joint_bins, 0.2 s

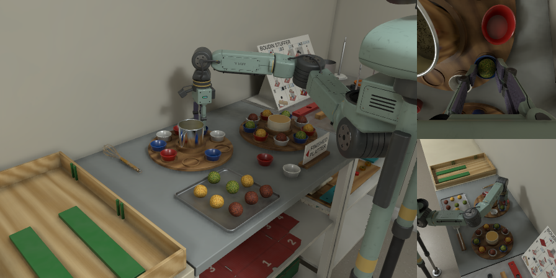R joints 39 101 -89 81 -80 92 -20, 814 15 875, 0 0 -100, 88 -47 0, 38. Torso joints 613. Base. Camera -85 892 1445, 62 -64 -45, -71 -71 2

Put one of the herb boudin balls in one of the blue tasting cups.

128 128 128 128 128 128 128 100 128 128 128 128
